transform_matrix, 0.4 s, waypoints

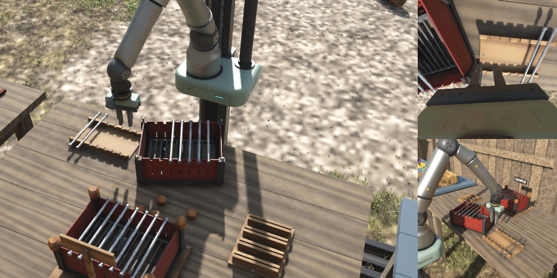R 488 -116 133, 0 0 -100, 19 -98 0, 24. Base. Camera 1508 587 1189, -69 -26 -68, -38 93 3
matrix: 0.982 0.188 -0.001 0.488 0.188 -0.982 0.004 -0.116 0.000 -0.004 -1.000 0.133; gripper: 0.024
base: 0.000 0.000 0.000

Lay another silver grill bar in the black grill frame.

matrix: 1.000 0.021 0.005 0.484 0.021 -1.000 0.000 -0.266 0.005 0.000 -1.000 0.072
